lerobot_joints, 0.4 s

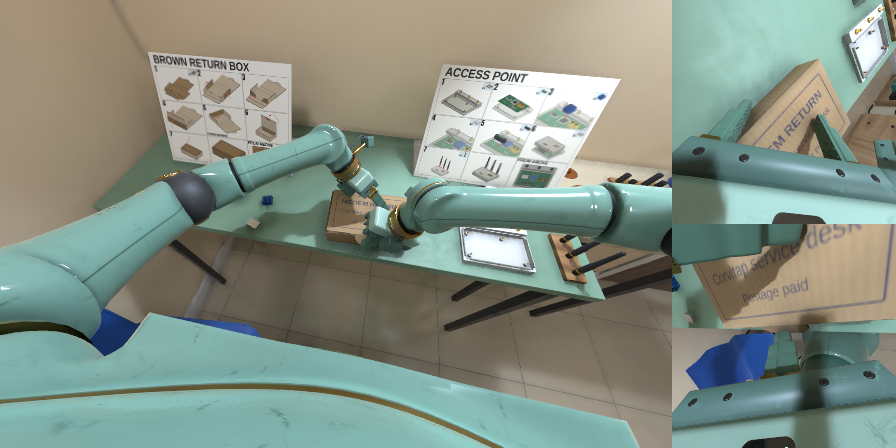R joints 86 30 -106 112 86 -55 -81, 400 -10 872, 5 45 -89, 4 -89 -45, 0. L joints 64 19 -68 75 103 -73 -162, 533 -15 874, 2 -60 -80, -73 -55 40, 84. Torso joints 329. Base. Camera 136 13 1352, 53 11 -84, 19 -98 0
{"right_j1.pos": 85.8, "right_j2.pos": 30.4, "right_j3.pos": -105.6, "right_j4.pos": 112.1, "right_j5.pos": 85.6, "right_j6.pos": -55.4, "right_j7.pos": -80.6, "right_grip.pos": 0, "left_j1.pos": 64.3, "left_j2.pos": 18.6, "left_j3.pos": -68.3, "left_j4.pos": 75.1, "left_j5.pos": 102.8, "left_j6.pos": -73.4, "left_j7.pos": -161.8, "left_grip.pos": 76, "t1.pos": 328.9, "forward.pos": 0.0, "left.pos": 0.0, "turn_left.pos": 0.0}

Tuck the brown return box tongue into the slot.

{"right_j1.pos": 87.0, "right_j2.pos": 30.0, "right_j3.pos": -105.2, "right_j4.pos": 110.7, "right_j5.pos": 88.1, "right_j6.pos": -56.2, "right_j7.pos": -81.8, "right_grip.pos": 0, "left_j1.pos": 64.9, "left_j2.pos": 18.8, "left_j3.pos": -68.3, "left_j4.pos": 75.8, "left_j5.pos": 103.4, "left_j6.pos": -74.1, "left_j7.pos": -160.8, "left_grip.pos": 76, "t1.pos": 329.0, "forward.pos": 0.1, "left.pos": 0.0, "turn_left.pos": 0.0}
